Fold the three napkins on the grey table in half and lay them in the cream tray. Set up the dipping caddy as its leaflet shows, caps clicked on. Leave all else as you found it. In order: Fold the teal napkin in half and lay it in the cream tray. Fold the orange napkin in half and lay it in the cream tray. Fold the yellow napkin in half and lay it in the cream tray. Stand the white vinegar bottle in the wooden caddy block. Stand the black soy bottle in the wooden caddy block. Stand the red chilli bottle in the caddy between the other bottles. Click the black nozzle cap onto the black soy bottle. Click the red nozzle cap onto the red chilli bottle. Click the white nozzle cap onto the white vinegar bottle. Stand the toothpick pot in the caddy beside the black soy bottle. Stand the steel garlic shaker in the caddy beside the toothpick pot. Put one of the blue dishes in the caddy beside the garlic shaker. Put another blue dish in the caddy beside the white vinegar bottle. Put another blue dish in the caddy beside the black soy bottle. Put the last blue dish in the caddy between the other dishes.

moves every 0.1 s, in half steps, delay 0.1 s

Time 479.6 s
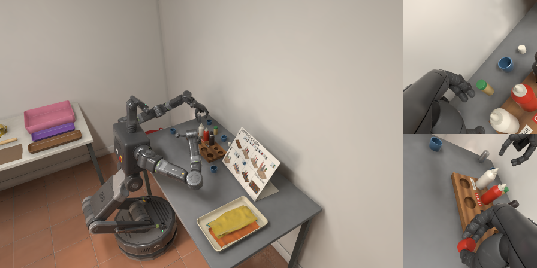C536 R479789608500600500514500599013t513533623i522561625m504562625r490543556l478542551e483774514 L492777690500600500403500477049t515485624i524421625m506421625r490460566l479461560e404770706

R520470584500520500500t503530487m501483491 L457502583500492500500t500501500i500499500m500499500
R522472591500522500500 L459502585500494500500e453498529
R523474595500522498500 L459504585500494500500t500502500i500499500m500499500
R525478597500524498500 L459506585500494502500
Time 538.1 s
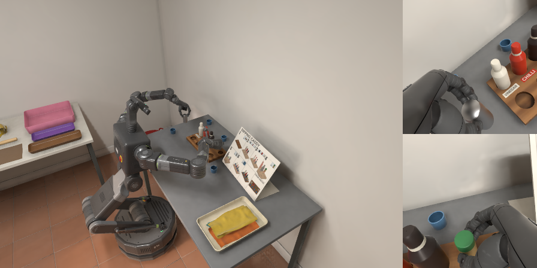C536 R520804637494569572600500508025t515527624i523567625m506568625r490543556l478542550e488760522 L460777697505598484405500469028t515475624i524433625m506433625r490457556l478458551e361750723

R498510498
R498510498
R498510498t500519494
R500508498
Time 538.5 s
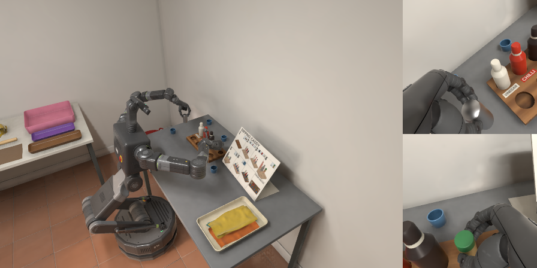C536 R520806637494569572600500508025t515527624i523567625m506568625r490543556l478542550e488762523 L460777697505598484405500469028t515475624i524433625m506433625r490457556l478458551e361750723

R500506498
R500504498
hold
hold
Rt501509498i500495499m500495499
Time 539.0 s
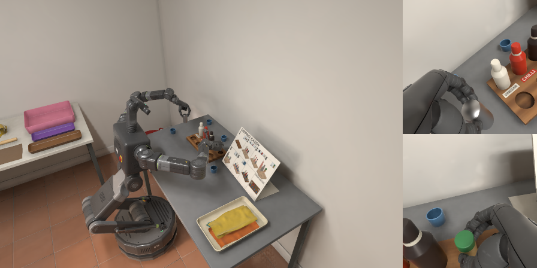C536 R520807637494569572600500508025t514527624i523567625m506568625r490543556l478542550e488763523 L460776697505598484405500469028t515475624i524433625m506433625r490457556l478458551e361750723

Rt499500500i500499500m500499500
Rt500499500i500501500m500501500
Rt499499500i499502500m500502500
Rt500499500i500502500m500502500
Rt500498500i500503500m500503500
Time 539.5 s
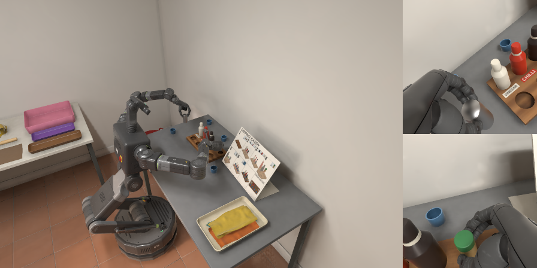C536 R521807637494569572600500508029t514525624i524569625m506569625r490543556l478542550e488763523 L460777697505598483405500469028t515475624i524433625m506433625r490457556l478458551e361750723

Rt500491500i500508500m500508500r500499502l500499503 Lt502480494i497512496
Rt501491500i500508500r500498506
Ri500505500r500499505l501498506
Rr500499503l501499503 Li499511497m500509497
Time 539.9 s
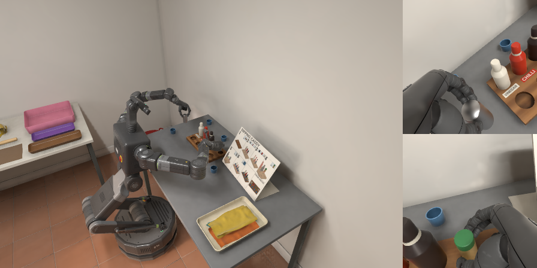C536 R520808637494569572600500508045t514517624i524577625m506577625r490541560l478541553e488763523 L460776697505598484405500469028t515476624i523433625m506433625r490457556l478458551e361750723

Rr500500502
Rr500500502l500500502
Rr500500502
Rr500500502
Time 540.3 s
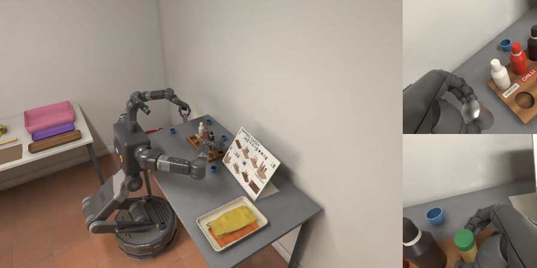C536 R520808637494569572600500508047t515515624i524578625m506578625r490541564l478540558e488763523 L460776697505598484405500469028t516476624i524433625m507433625r490457556l478458551e361750723

Rr500500502l500500502
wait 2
R499492496r500499501l501499501
R499486494t500499500i500501500m500501500
R501478485498500498500
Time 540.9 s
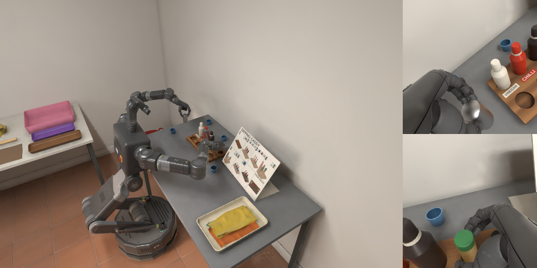C536 R521807636494569572600500508047t515515624i524578625m506578625r490540566l479539560e488763522 L460777697505598484405500469028t516476624i524433625m507433625r490457556l478458551e361750723

R501470477t500498500i500502500m500502500
R501464465494498499500
R496462456488496501500t500498500i500502500m500502500e487462468
R492462444479492498500e484454463
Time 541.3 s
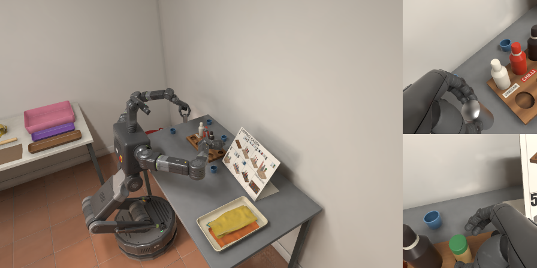C536 R521802632494572570600500509051t515514624i524580625m506580625r490540566l479539560e486760519 L460777697505598483405500469028t516476624i524433625m507433625r490457556l478458551e361750723

R486462436472488496500t500498500i500502500m500502500e481456459
R485472430468484495500i500502500e479460460 L501500494
R483476430466482495500t500498500i500502500m500502500e479470462 L505496487
R485486432468482493500t500498500i500502500m500502500e480478464 L510496473500502500500e518490496
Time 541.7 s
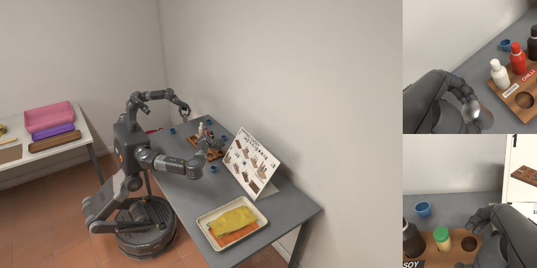C536 R518796619491583555599500517055t515512624i524582625m506582625r490540566l479539560e483752511 L460776696505598483405500469028t516476624i524433625m507433625r490457556l478458551e361750723

R485496432470484492500t500498500i500502500m500502500 L514500462500504500500
R487498431472484492500t500498500i500502500m500502500 L523496448
R485504432472484494500t500498500i500502500m500502500 L527500439500504500500
R485506434472482492500t500498500i500502500m500502500 L535500427500504500500
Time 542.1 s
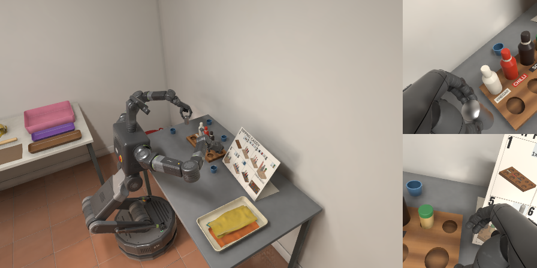C536 R515796605490593536596500528059t515510624i524584625m506584625r490540566l479539560e478749504 L463777689505598483404500471028t516476624i524433625m507433625r490457556l478458551e366748722

R488510435473482490500t500498500i500502500m500502500 L540502420500506500500
R490512437473484490500t500498500i500502500m500502500 L543502417500506498500e569486479
R491516439473484490500t500497500i500502500m500502500 L543502417500506498500e570486474
R494526444473482488500 L544502419500506498500e571486470
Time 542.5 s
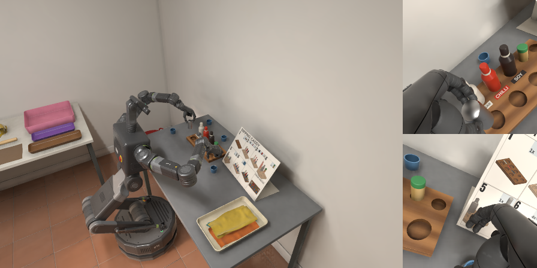C536 R513798592493598518592500538064t515508624i524587625m506587625r490540566l479539560e474750497 L471778673504598483403500474028t516476624i524433625m507433625r490457556l478458551e378746719

R497538449475480487500i500501500m500501500 L546502418500506500500e574488465
R499554459479484490500i500501500m500501500 L546504418500506500500e573490461
R500560473486490493500 L546504420500506500500e573492457
R499554486 L546508418500506498500e572496454
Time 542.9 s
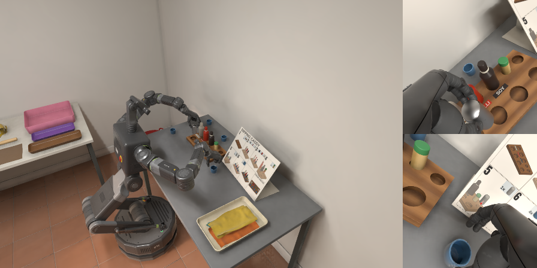C536 R513809581499600501587500549067t514506624i524588625m506588625r490540566l479539560e471753493 L481779655503599483402500479028t516476624i524433625m507433625r490457556l478458551e395743710

R497540497498498498500t501501500i500499500m500499500 L548510420500506498500e571498450
R498522500 L554512419500508498500e571500443
R497512503 L558516420500508500500
L562520421500508500500
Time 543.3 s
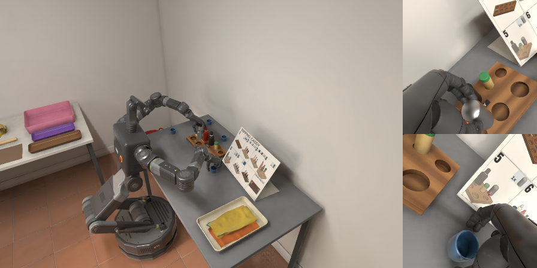C536 R513815581500600500587500550066t515506624i524587625m506587625r490540566l479539560e471754493 L490781641503599483401500483028t516476624i524433625m507433625r490457556l478458551e405743703

L563522425500508498500
R498498500 L561524433500506498500
L559526444500506498500
L560524458e542516440
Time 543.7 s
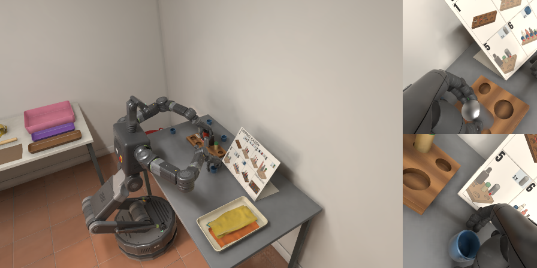C536 R513815581500600500587500550066t515506624i524587625m506587625r490540566l479539560e471755493 L504787625502599483401500488028t516476624i524433625m507433625r490457556l478458551e421747686

L563524472500504498500e538516440
L578524491500504498500e537522437
L588528507e539532428
L580528519e532532433
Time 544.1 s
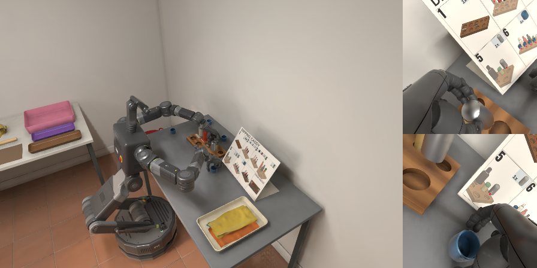C536 R513815581500600500587500550066t515506624i524587625m506587625r490540566l479539560e471755493 L517791622501598483400500491028t516476624i524433625m507433625r490457556l478458551e426749677

L558526520e523526448
L533526517
L515524511
L506516507
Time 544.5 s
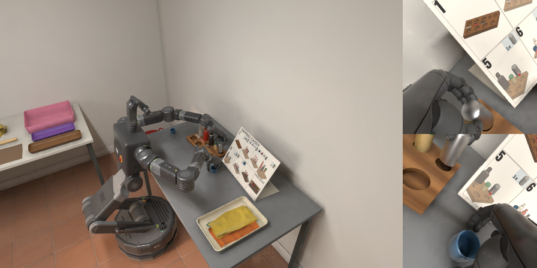C536 R513815581500600500587500550066t515506624i524587625m506587625r490540566l479539560e471754493 L527798624501598482400499491028t516476624i524433625m507433625r490457556l478458551e431755667

L501508504
L498502502
hold
hold
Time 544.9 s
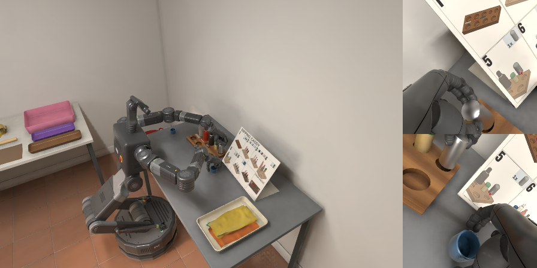C536 R513815581500600500587500550066t515506624i524587625m506587625r490540566l479539560e471754493 L528800625502598483400500491028t516476624i524433625m507433625r490457556l478458551e431756666

hold
hold
L497496503
R497498503 L495496505
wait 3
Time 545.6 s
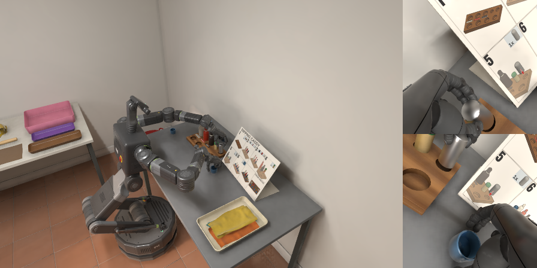C536 R513815581500600500587500550066t515506624i524587625m506587625r490540566l479539560e471754493 L528800626502598483400500491028t516476624i524433625m507433625r490457556l478458551e431756667

L496498499502500500500
L495500497
L496502499504500499500
L496504499
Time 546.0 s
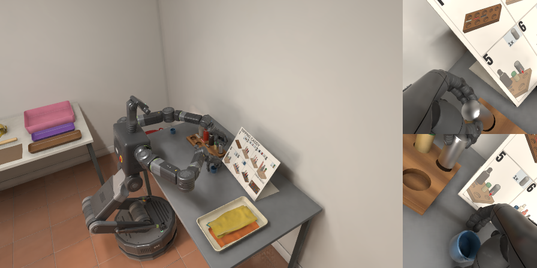C536 R513815581500600500587500550066t515506624i524587625m506587625r490540566l479539560e471754493 L528800625502599484400500491028t516476624i524433625m507433625r490457556l478458551e431756667

L496506501
L496506501
L496506501
L496506501
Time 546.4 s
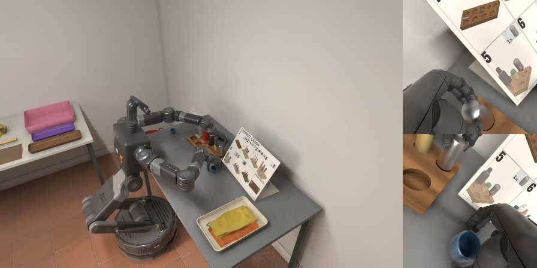C536 R513815581500600500587500550066t515506624i524587625m506587625r490540566l479539560e471754493 L528802625502599485400500491028t516476624i524433625m507433625r490457556l478458551e431757667

L496508501
L498510500
L498510500t501479494i498510498
L498508500
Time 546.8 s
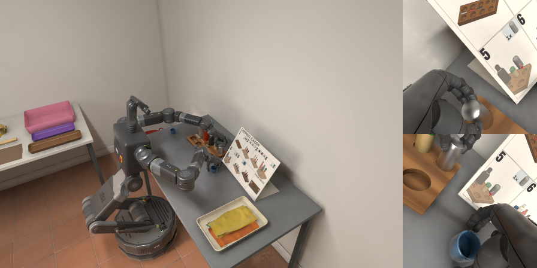C536 R513815581500600500587500550066t515506624i524587625m506587625r490540566l479539560e471754493 L528804625502599485400501491028t516476624i524433625m507433625r490457556l478458551e431758667

L496506501
hold
L496500501
hold
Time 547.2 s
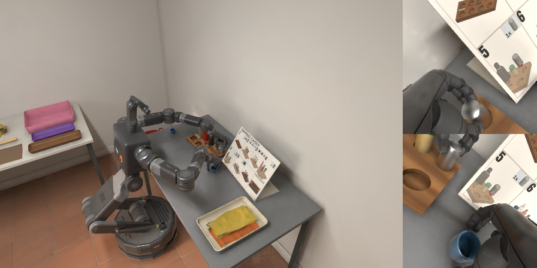C536 R513815581500600500587500550066t515506624i524587625m506587625r490540566l479539560e471754493 L528805625502599485400501491028t515476624i523433626m507433625r490457556l478458551e431759667

hold
Lt501489498i499505499m500505499
Lt499500500i500501500m500501500
Lt500501500i500499500m500499500
Lt500501500i500498500m500498500
Lt500501500i500497500m500497500
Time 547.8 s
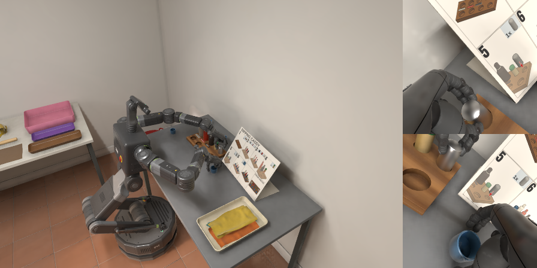C536 R513815581500600500587500550066t515506624i524587625m506587625r490540566l479539560e471754493 L528805625502599485400501491031t515478624i524431626m507431626r490457556l478458551e431759667

Lt500502500i500497500m500497500
Lt500508500i500491500m500492500r500501504l500501501
Lt500510500i500489500m500489500l501502505
Lt500507500r500502507l500501504
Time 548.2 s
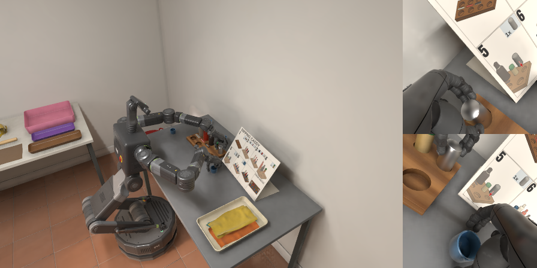C536 R513815581500600500587500550066t515506624i524587625m506587625r490540566l479539560e471754493 L528805625502599485400500491043t515483624i524425626m507425626r490458558l478459552e431759667

Ll500501503
Lr500500503l500500502
Lr500500502
Lr500500502l500500502
hold
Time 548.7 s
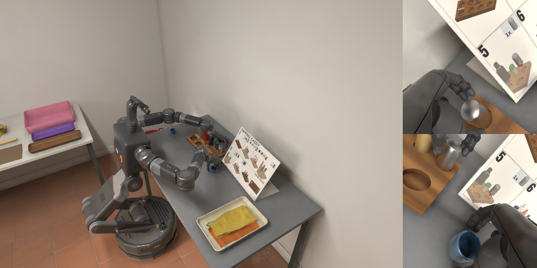C536 R513815581500600500587500550066t515506624i524587625m506587625r490540566l479539560e471754493 L528805625502599485400501491054t515488624i524418626m507418626r490459564l478460557e431759667

Ll500500502
Lr500501501
Ll501500501
Rt500503500i500497500m500497500
R498496500t500509500i500491500m500492500 L496494501
R498494500t500512500i500488500m500488500 L496490501
Rt500512500i500488500m500488500 L496482501
